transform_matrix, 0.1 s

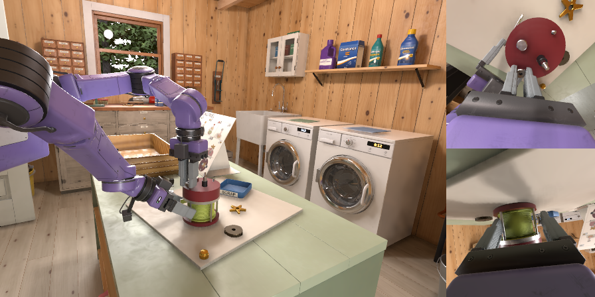R 492 203 51, 66 49 -56, -60 80 0, 80. L 508 190 135, 0 0 -100, 94 -35 0, 18. Base. Camera 651 -466 394, -7 97 -23, 100 8 4
right matrix: -0.451 -0.598 0.662 0.492 -0.338 0.801 0.494 0.203 -0.826 -0.001 -0.563 0.051; gripper: 0.080
left matrix: 0.352 0.936 -0.002 0.508 0.936 -0.352 -0.002 0.190 -0.002 -0.001 -1.000 0.135; gripper: 0.018
base: 0.000 0.000 0.000

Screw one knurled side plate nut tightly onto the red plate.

right matrix: -0.451 -0.597 0.663 0.492 -0.336 0.802 0.493 0.203 -0.827 -0.001 -0.563 0.051; gripper: 0.070
left matrix: 0.858 0.513 -0.002 0.509 0.513 -0.858 0.000 0.190 -0.002 -0.001 -1.000 0.135; gripper: 0.000
